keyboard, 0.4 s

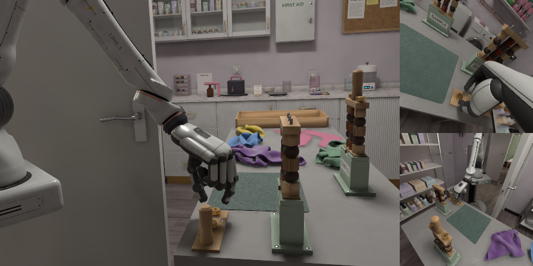R 20 328 800, 2 100 -1, 93 -2 -36, 20, tips 21 38 176, 22 96 178, 9 62 105, -14 57 94, -31 55 85. Base. Camera 1187, -1 20 98, 100 5 0

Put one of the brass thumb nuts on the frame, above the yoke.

> f7
